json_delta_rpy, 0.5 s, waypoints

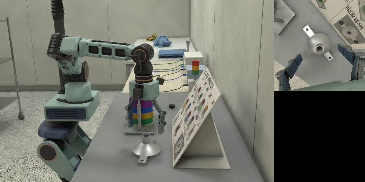R 402 -432 958, 0 0 -100, 88 -47 0, 122. Base. Camera 501 -1590 1442, -10 95 -28, 99 10 -4

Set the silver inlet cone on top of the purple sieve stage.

{"arm": {"position": {"x": 0.1, "y": 0.3, "z": -17.0}, "rotation": {"roll": -0.1, "pitch": 0.0, "yaw": 0.0}, "grip": 0.59}}
